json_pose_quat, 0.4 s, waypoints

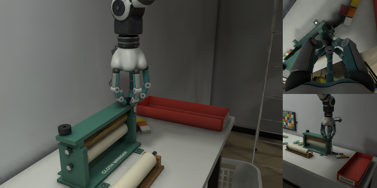R 679 -115 151, 0 0 -100, -100 2 0, 28, tips 0 -22 147, 21 -7 147, 13 18 147, -13 18 147, -21 -7 147. Camera 327 531 409, 41 -85 -32, -90 -44 0
{"arm": {"position": [0.679, -0.115, 0.151], "rotation": [0.001, -0.701, 0.714, 0.000], "gripper": 0.028, "thumb": [0.000, -0.022, 0.147], "index": [0.021, -0.007, 0.147], "middle": [0.013, 0.018, 0.147], "ring": [-0.013, 0.018, 0.147], "little": [-0.021, -0.007, 0.147]}}

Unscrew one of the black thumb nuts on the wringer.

{"arm": {"rotation": [0.000, -0.766, 0.642, -0.002], "gripper": 0.008, "thumb": [0.000, -0.003, 0.136], "index": [-0.003, 0.001, 0.131], "middle": [-0.003, -0.004, 0.130], "ring": [0.003, -0.004, 0.131], "little": [0.005, 0.002, 0.131]}}
